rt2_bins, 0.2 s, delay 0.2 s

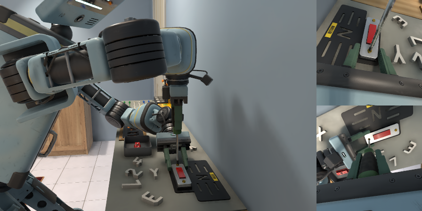R 457 -218 158, 1 1 -100, -23 -97 -2, 29. L 458 -214 20, -10 -86 -50, -99 12 -1, 42. Base. Camera 235 -927 381, 22 95 -22, 97 -23 -1

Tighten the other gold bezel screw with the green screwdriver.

0 127 128 128 129 129 47 255 128 128 128 128 128 128 185 128 128 128
